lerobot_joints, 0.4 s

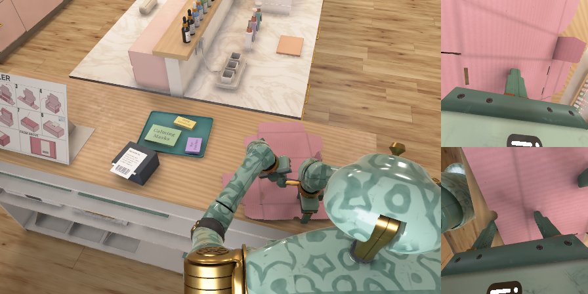R joints 68 19 -83 101 95 -111 27, 424 -40 15, 5 0 -100, 100 -2 5, 80. L joints 45 7 -37 81 72 -95 62, 550 7 16, 19 -48 -86, -11 -88 47, 0. Torso joints 300. Base. Camera -141 220 1007, 64 1 -76, -1 -100 -2
{"right_j1.pos": 68.1, "right_j2.pos": 19.4, "right_j3.pos": -83.1, "right_j4.pos": 101.1, "right_j5.pos": 94.7, "right_j6.pos": -111.5, "right_j7.pos": 26.8, "right_grip.pos": 73, "left_j1.pos": 44.6, "left_j2.pos": 7.5, "left_j3.pos": -37.2, "left_j4.pos": 81.0, "left_j5.pos": 71.8, "left_j6.pos": -94.6, "left_j7.pos": 62.0, "left_grip.pos": 0, "t1.pos": 300.2, "forward.pos": 0.0, "left.pos": 0.0, "turn_left.pos": 0.0}

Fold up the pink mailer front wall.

{"right_j1.pos": 70.0, "right_j2.pos": 19.5, "right_j3.pos": -81.2, "right_j4.pos": 100.2, "right_j5.pos": 97.2, "right_j6.pos": -112.4, "right_j7.pos": 25.7, "right_grip.pos": 72, "left_j1.pos": 44.4, "left_j2.pos": 6.9, "left_j3.pos": -37.7, "left_j4.pos": 78.7, "left_j5.pos": 70.6, "left_j6.pos": -93.5, "left_j7.pos": 60.6, "left_grip.pos": 0, "t1.pos": 298.8, "forward.pos": 0.0, "left.pos": -0.1, "turn_left.pos": 0.0}
